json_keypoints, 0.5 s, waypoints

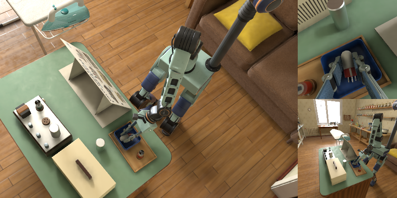R 522 40 44, 54 -25 -80, -43 -90 -1, 26. Camera 986 271 1511, -43 -17 -89, -63 76 16
{"arm": {"points": [457.8, 70.8, 140.1, 532.5, 60.9, 43.8, 512.5, 19.5, 43.6]}}

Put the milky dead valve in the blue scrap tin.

{"arm": {"points": [457.4, 71.5, 139.7, 534.4, 65.9, 43.7, 510.0, 15.4, 43.5]}}
